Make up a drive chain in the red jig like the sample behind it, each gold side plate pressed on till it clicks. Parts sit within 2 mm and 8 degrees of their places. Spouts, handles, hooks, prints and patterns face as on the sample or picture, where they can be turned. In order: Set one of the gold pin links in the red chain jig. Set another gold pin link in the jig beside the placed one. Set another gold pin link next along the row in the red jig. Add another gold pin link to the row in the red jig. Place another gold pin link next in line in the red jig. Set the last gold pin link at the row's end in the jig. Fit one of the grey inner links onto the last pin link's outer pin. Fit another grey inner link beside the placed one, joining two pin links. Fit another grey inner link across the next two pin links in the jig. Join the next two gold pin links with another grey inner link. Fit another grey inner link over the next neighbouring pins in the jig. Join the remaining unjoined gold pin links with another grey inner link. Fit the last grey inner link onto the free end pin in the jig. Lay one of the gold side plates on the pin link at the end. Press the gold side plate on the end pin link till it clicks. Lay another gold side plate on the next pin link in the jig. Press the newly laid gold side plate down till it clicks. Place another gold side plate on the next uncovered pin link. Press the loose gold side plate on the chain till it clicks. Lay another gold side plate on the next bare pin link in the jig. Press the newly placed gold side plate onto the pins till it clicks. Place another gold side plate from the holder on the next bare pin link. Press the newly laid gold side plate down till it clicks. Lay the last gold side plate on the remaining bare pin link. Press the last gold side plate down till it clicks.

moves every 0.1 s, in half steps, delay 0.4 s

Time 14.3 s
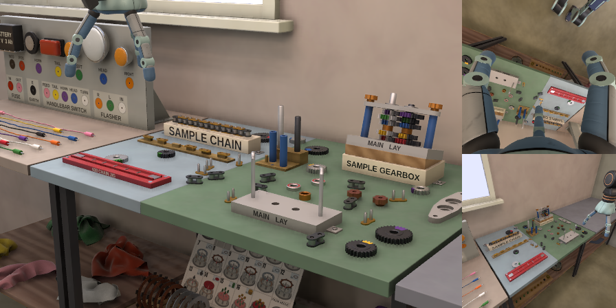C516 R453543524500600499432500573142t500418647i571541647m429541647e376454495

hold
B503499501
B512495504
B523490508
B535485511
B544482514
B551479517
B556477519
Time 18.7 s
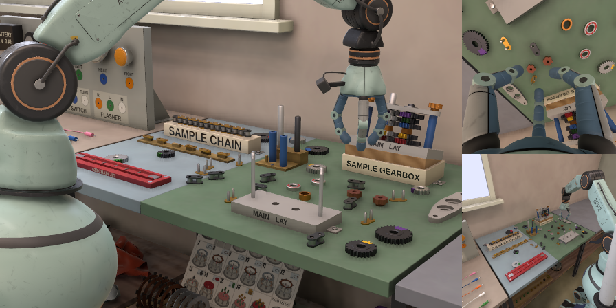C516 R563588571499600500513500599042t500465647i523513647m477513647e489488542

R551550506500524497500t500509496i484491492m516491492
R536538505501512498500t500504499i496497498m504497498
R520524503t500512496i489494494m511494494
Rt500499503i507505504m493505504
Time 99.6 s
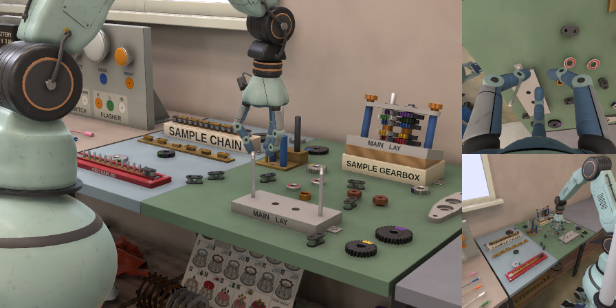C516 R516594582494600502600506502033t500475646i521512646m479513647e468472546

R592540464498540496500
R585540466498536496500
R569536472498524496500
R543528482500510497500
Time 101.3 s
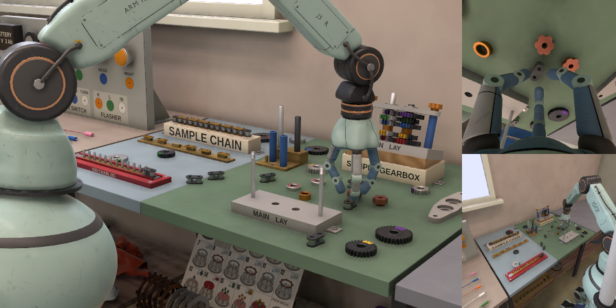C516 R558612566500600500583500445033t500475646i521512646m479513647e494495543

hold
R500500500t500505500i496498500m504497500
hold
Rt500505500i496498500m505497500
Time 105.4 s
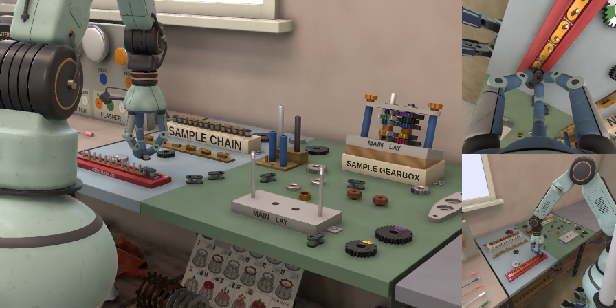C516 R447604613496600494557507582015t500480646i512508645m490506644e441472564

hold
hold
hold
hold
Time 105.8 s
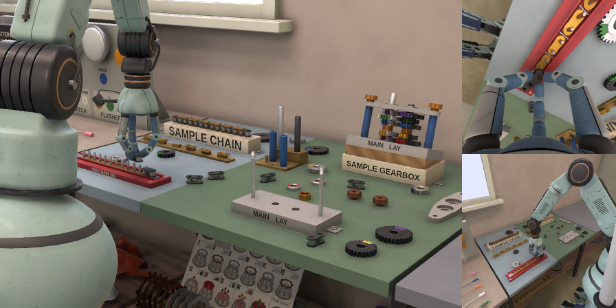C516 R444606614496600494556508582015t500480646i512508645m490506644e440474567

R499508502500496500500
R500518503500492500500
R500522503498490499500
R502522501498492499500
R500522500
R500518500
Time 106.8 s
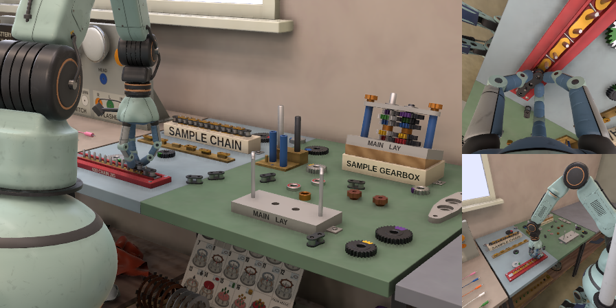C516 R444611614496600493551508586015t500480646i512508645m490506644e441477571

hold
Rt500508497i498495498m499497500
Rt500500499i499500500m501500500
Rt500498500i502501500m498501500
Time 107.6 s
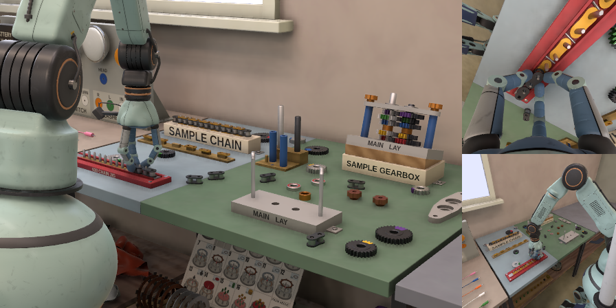C516 R444613614496600493551508586017t500479647i512509645m490507644e441478571

Ri504502501m494503502
R501492498
R502480497m497501501
R515464484500498500500i502500501m498501501
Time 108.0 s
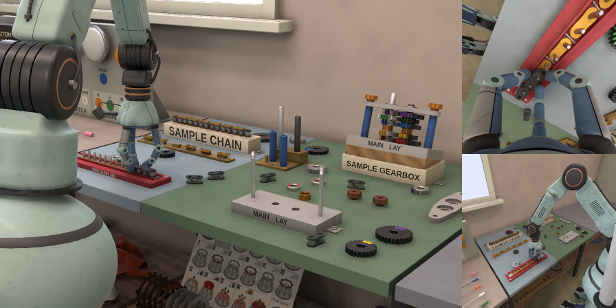C516 R444613614496600493551508586025t500475647i517511645m486509644e441478571

R535452464
R554450445503496500500
R566458432
R570468427501496498500
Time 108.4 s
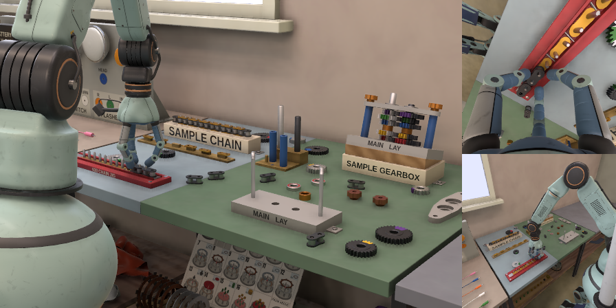C516 R444610614496600493551508586031t500475647i520512646m480512646e441477570

R571472428500494497500
R572474427500494497500
R574474425
R574472425501496498500
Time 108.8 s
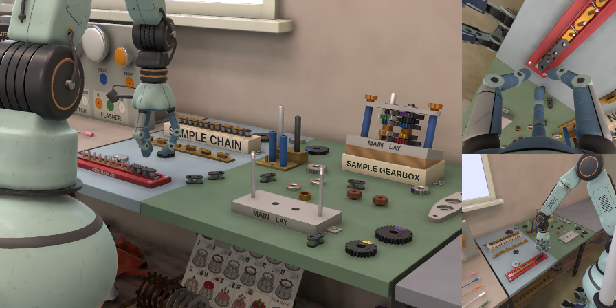C516 R456600601496600495549506587033t500475647i521512647m479512647e443468558

R574472425501494498500
R575474424500494497500
R574474425498494499500
R574476425498494499500
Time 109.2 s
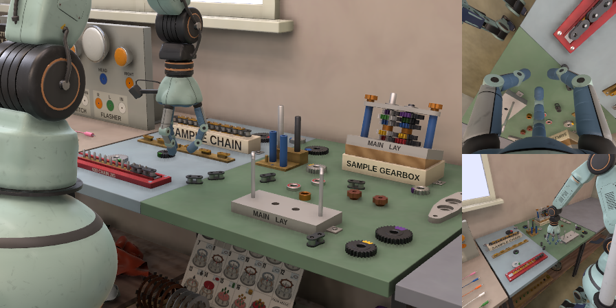C516 R472594586497600496545505589033t500475647i521512647m479512647e446463545

R574478425500494497500
R575484424500496497500
R576490422500496497500
R576496422500494497500
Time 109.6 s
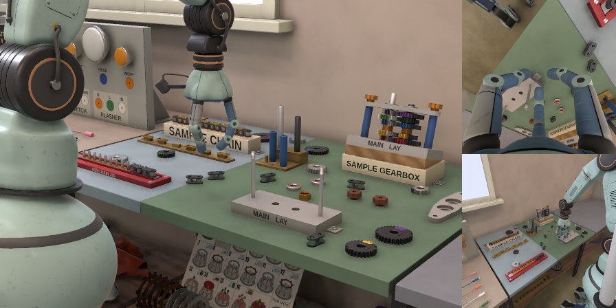C516 R488588569498600497541504591033t500475647i521512647m479512647e447459536

R576502422500494497500
R576506422501496498500
R579510422501496498500
R576514422498494499500
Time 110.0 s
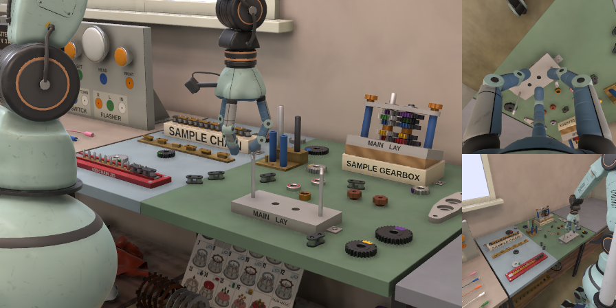C516 R504585553499600498538502593033t500475647i521512647m479512647e450459530

R575516424498494499500
R568530429500496497500
R558554439500496497500
R541574458
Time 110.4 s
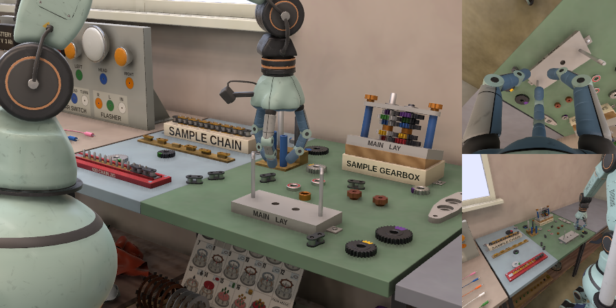C516 R520586536499600500534501594033t500475647i521512647m479512647e459461527

R524588478
R510580493
R503556500
R500530500501498498500
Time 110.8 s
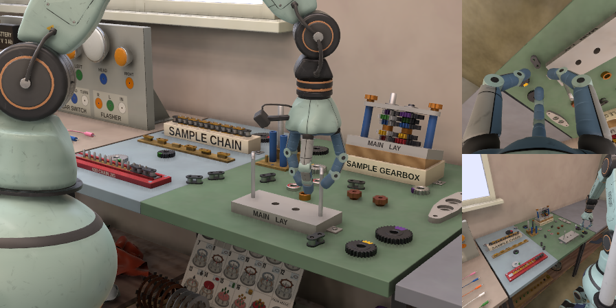C516 R534595522499600500531500595033t500475647i521512647m479512647e473468523

R500512500
R500502500500500500500
hold
hold
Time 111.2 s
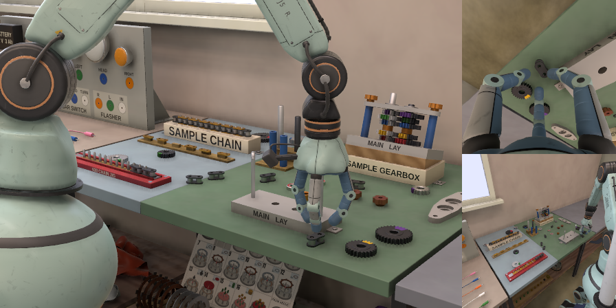C516 R536609520500600500531500595033t500475647i521512647m479512647e484477523

hold
R497512500
R494524501
R494530501
R497526500
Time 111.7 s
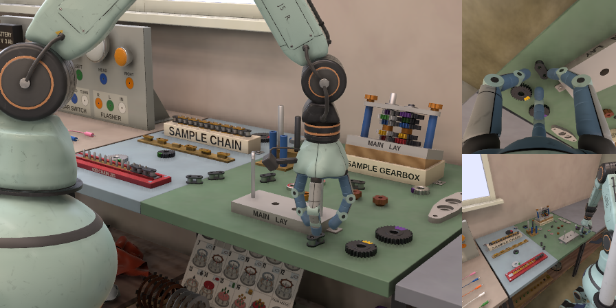C516 R536610520500600500530500595033t500475647i521512647m479512647e485477523

R500516500
hold
hold
hold
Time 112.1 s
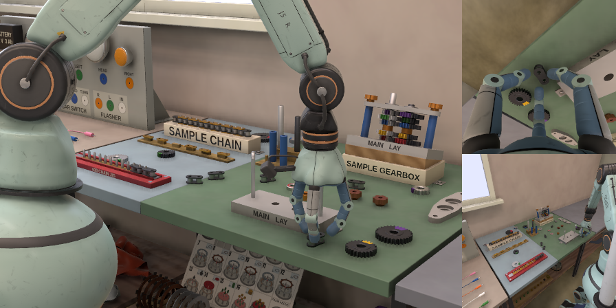C516 R535614520500600500530500595033t500475647i521512647m479512647e487480523

Rt500505500i495497500m505497500
hold
Rt500505500i495497500m505497500
Rt500505500i495497500m505497500
Rt500503500i499500500m501500500
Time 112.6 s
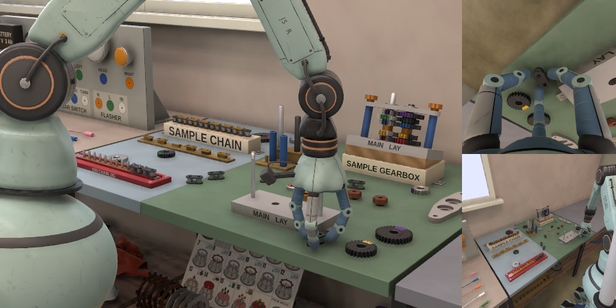C516 R535616520500600500530500595033t500475647i521512647m479512647e489481523

Rt500505498i492496496m508496496
Rt500510494i484491490m515492491
Rt500512493i482489489m517491490
R500492500t500509496i485491492m512495494
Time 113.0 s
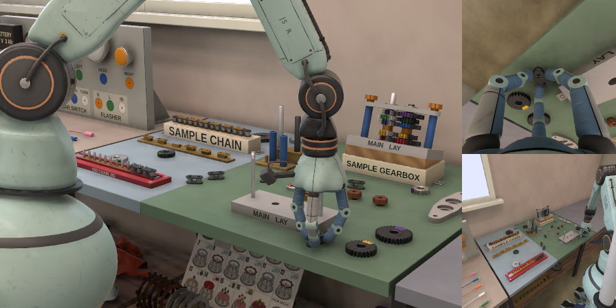C516 R535616520500600500530500595022t500481647i517510648m484509648e489481523

R500476500t500507497i485488491m507502498
R497450500m507503498
R496422502i486487491m508503498
R490404510500504500500
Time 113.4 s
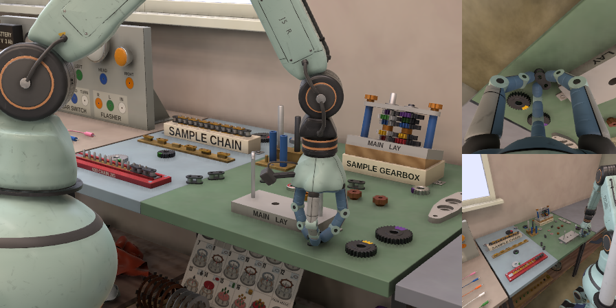C516 R535616520500600500530500595015t500484645i516511647m489503644e489481523

R479400522500512500500i485486490m509503497
R460418540502522501500t500509496i483484489m511502496
R439446562503530502500t500510495i481483487m513502495
R426472575502534504500t500511494i481484487
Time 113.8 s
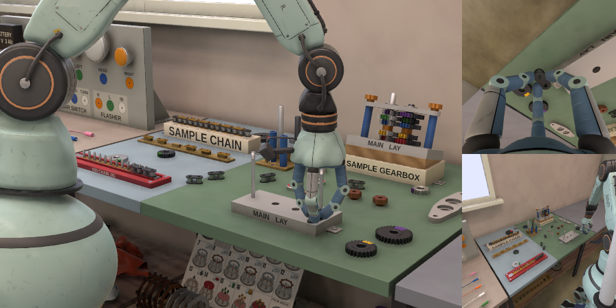C516 R535603521500600500531500595015t500484645i516511647m489504644e482474523

R421486578500536503500i481484487
R420492580502534501500
R417494580503534502500
R418496579503534502500
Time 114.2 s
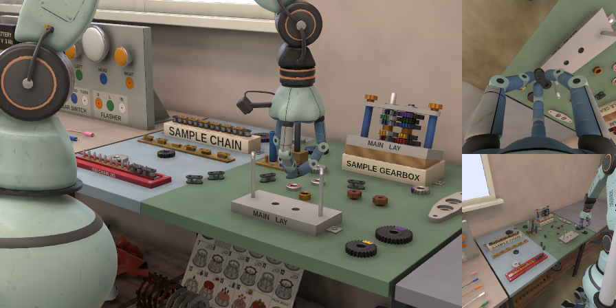C516 R524588531500600501547499588015t500484645i517509647m490504644e466464525

R420502580503536502500t501510496m510502496
R420508580504534501500
R420512580504534501500
R418518579505536504500
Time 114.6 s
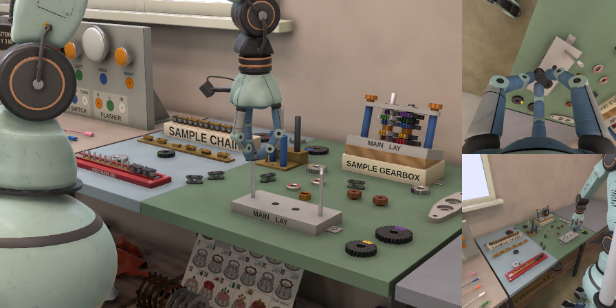C516 R506586548500600501569499573014t500485644i518509647m491505644e453459528

R420522580505536504500t501510495i479484486m509503497
R420524580503534502500
R420524580504534501500
R418524579504534501500t501509495m508503497
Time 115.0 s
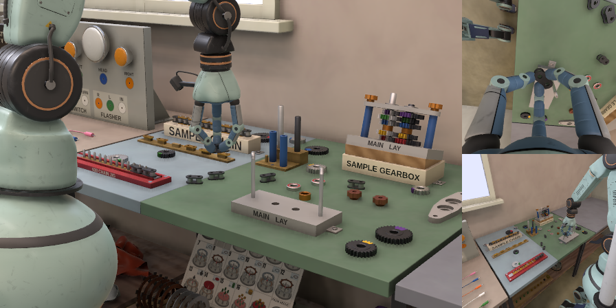C516 R489588565501600503585498552014t500485645i518509647m491505644e446457530

R418524579504534501500t501509495
R420526580503534502500t501509495i478483485m508504497
R420526580503536502500t501509496m508504498
R420526580503536500500t501509496m507504498
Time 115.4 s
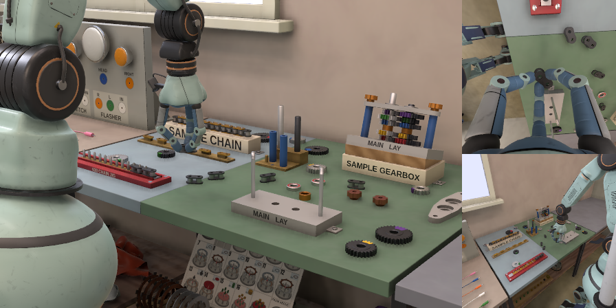C516 R472593581502600504596497528014t500485645i518509647m491506644e444458537

R417526580503534500500t501509496
R420526577504532501500t501509496
R426526572503528502500t501509496
R438524559502520501500t502509496
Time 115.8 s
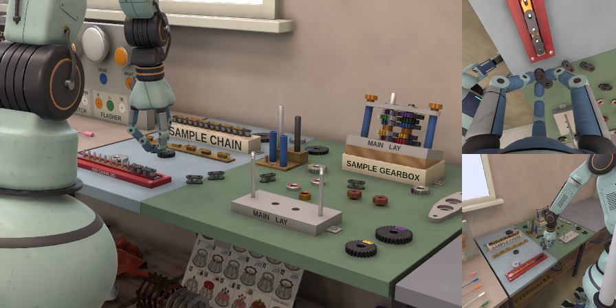C516 R454598598503600505600497502015t500485645i518509647m491506644e441462547

R460518540t502509496
R479512522502502501500t501507496i481485487m505504498
R491508508t501505498i483488490m503504500
Rt501505498
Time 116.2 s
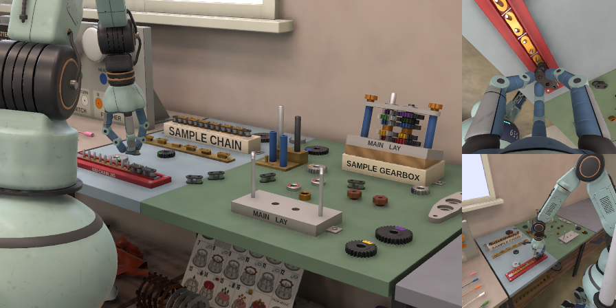C516 R438603614505600505598496480015t500485645i518509647m491506644e436468560

Rt501505497i482487489
Rt501506497i480486487m504503499
hold
Rt501506498i482486489
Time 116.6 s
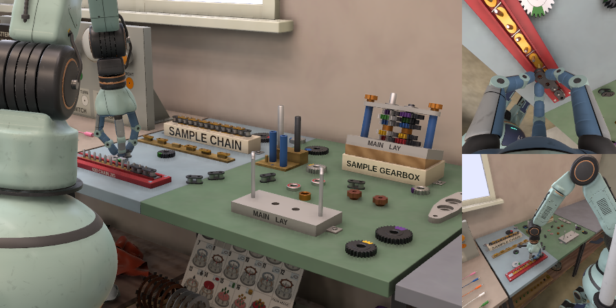C516 R434605618505600505597496477015t500485645i518509647m490506644e433471565

hold
hold
R500510503500506500500
R500520503500512497500
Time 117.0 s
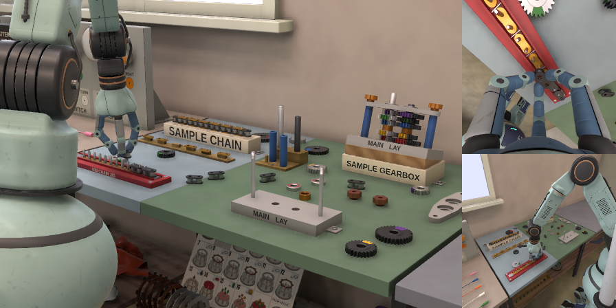C516 R434605618505600506597497477015t500485645i517510647m489506645e433471565

R500524503500512497500
R499524502500510500500
R500522500500506500500
R500520500
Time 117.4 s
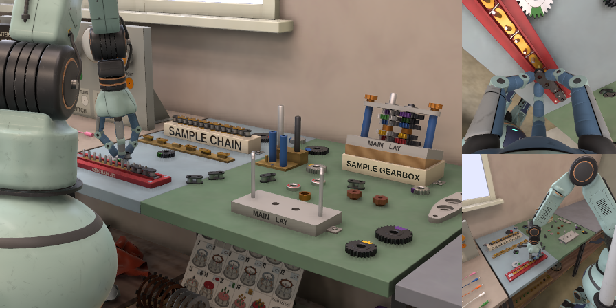C516 R434607618505600505597496474016t500484645i517510647m489506645e433472566

R498512499
hold
R501500498
hold
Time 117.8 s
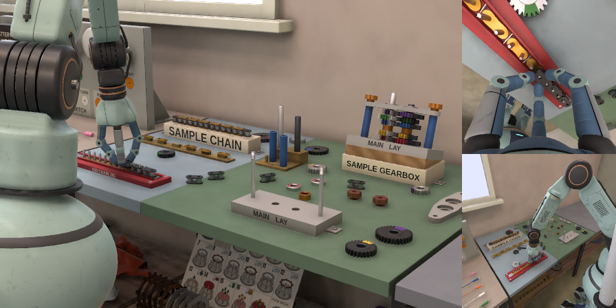C516 R434612619506600505595496469016t500484645i517510647m489506645e433475570

hold
hold
Rt501503498i491493495m503502499
Rt500499500i499500500m501500500
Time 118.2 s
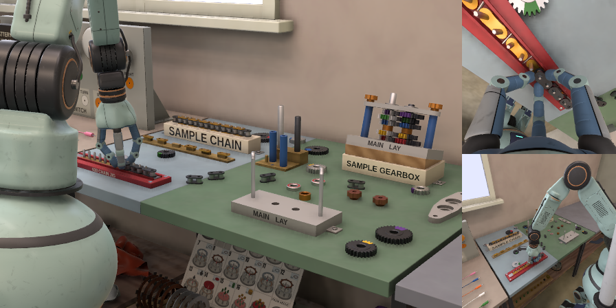C516 R434613618506600505595496469016t500484645i517510647m489506645e433476571

Rt500498500i502501500m498501500
Rt500496500i503502499m496503500
Rt500493501i504502500m491506501
Rt500492501i503502499m491506501
Ri501500500m494504501
Rt500496501i499499500m497502501
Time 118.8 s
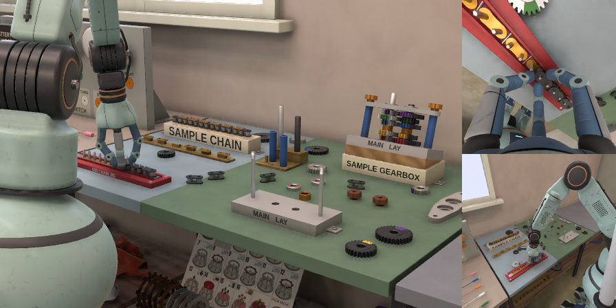C516 R434613618506600505595496469018t500483645i519511647m489505645e433476571

R500494500t500497501
R503480500t500497501m499501501
R516470499500488500500t500500501
R535464496500466500500t500501500
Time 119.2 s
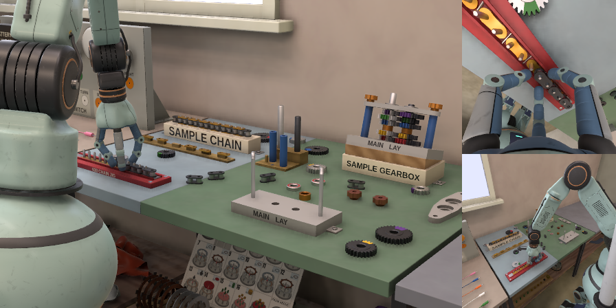C516 R434613618506600505595496469032t500476646i522513646m480511646e433476571

R551470496497446500500t500502500
R556484495497434500500
R558494496497430500500
R559500494497430500500
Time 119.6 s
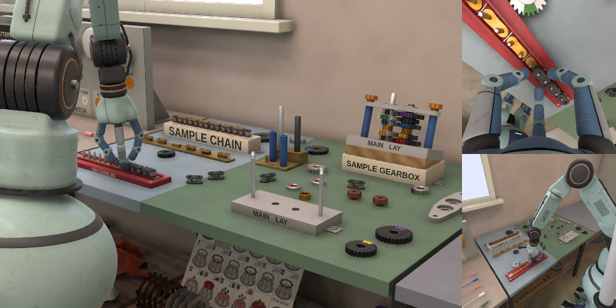C516 R435609618506600505596496472034t500474647i521512647m479512647e434474568

R561502496497428500500
R561502496497428500500
R559504494497428498500
R559504494497428498500
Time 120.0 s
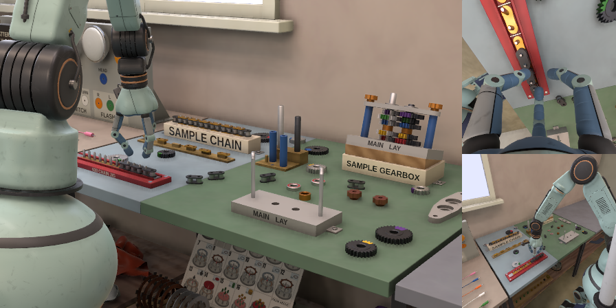C516 R447605617503600506598496517033t500475647i521512647m479512647e439471564

R558504493497430498500
R559506494498430499500
R559506494498428499500
R558506496498428496500
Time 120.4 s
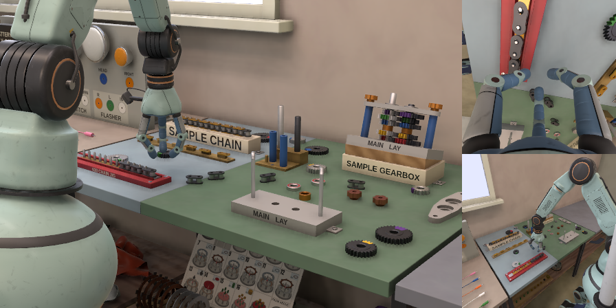C516 R460605616500600504576498565033t500475647i521512647m479512647e446473564

R559508494498428496500
R558510493498430496500
R551514496498446496500
R538516496500470497500
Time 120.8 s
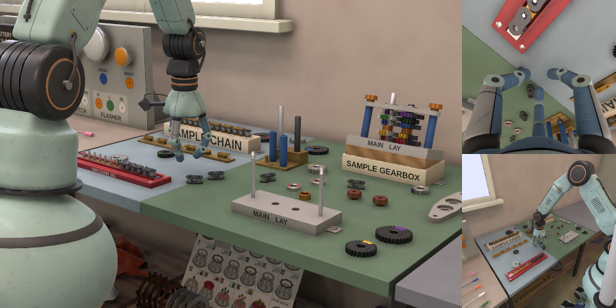C516 R472606615498600502532499595033t500475647i521512647m479512647e452476564

R524512498
R511506498500498500500
hold
hold
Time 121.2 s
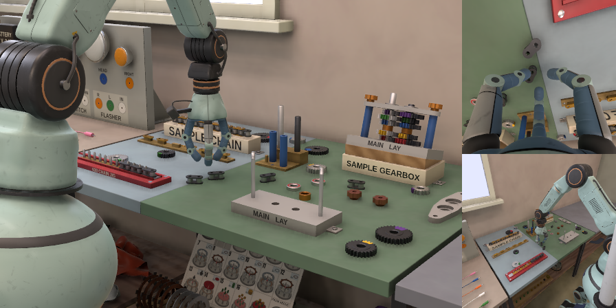C516 R485609614500600500484500599033t500475647i521512647m479512647e458480565

hold
hold
R498512499
R498524496
R500528497500498500500
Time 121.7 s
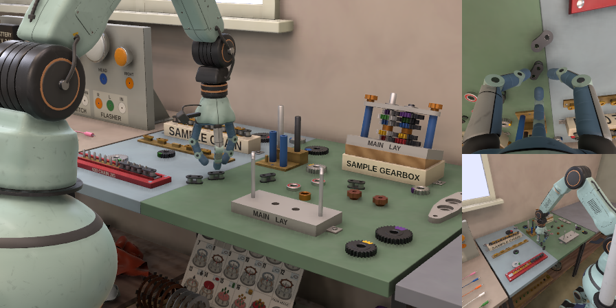C516 R488610614500600500479500598033t500475647i521512647m479512647e460481566

R500526500
R500516500
hold
hold
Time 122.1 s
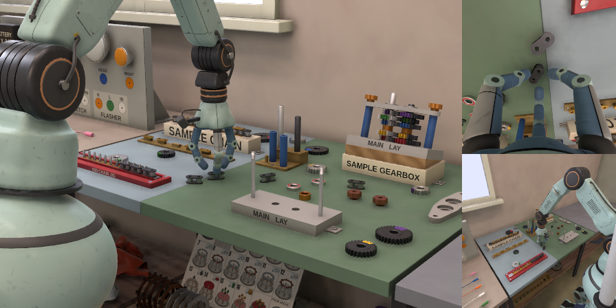C516 R488613613500600500479500598033t500475647i521512647m479512647e460482567

hold
Rt500506500i495498500m505497500
hold
Rt500506500i495497500m505497500
Rt500506500i495497500m505497500
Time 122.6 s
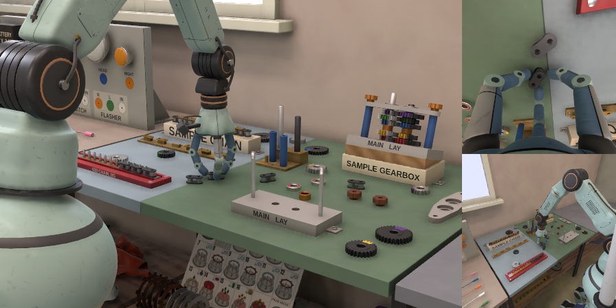C516 R488616613500600500478500598033t500475647i521512647m479512647e461484568

Rt500503498i497498498m504498498
Rt500509495i490494494m511493494
Rt500514492i483489489m517489489
Ri486490491m514490491
